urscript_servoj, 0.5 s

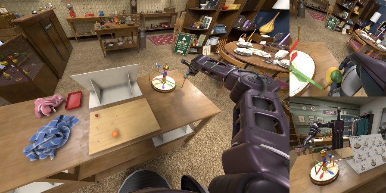R joints 92 51 -102 59 66 -52 74, 656 -415 174, 20 17 -97, 66 -75 1, 21, tips 14 16 91, 13 63 92, 5 36 60, -8 34 52, -18 34 46. Torso joints 687. Base. Head -10 47. Camera 130 -17 588, 67 -12 -73, -17 -98 0
servoj([1.6011, 0.8861, -1.7809, 1.0326, 1.1596, -0.9079, 1.2970])
rq_move(188)
set_thumb([0.014, 0.016, 0.091])
set_index([0.013, 0.063, 0.092])
set_middle([0.005, 0.036, 0.060])
set_ring([-0.008, 0.034, 0.052])
set_little([-0.018, 0.034, 0.046])
set_torso([0.687])
set_base([0.000, 0.000, 0.0000])
set_head([-0.1742, 0.8204])

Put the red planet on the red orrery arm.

servoj([1.6737, 0.9605, -1.8303, 1.1172, 1.1822, -0.9266, 1.2899])
rq_move(184)
set_thumb([0.014, 0.015, 0.091])
set_index([0.013, 0.063, 0.091])
set_middle([0.005, 0.036, 0.061])
set_ring([-0.008, 0.034, 0.055])
set_little([-0.018, 0.034, 0.048])
set_base([0.000, 0.000, -0.0001])
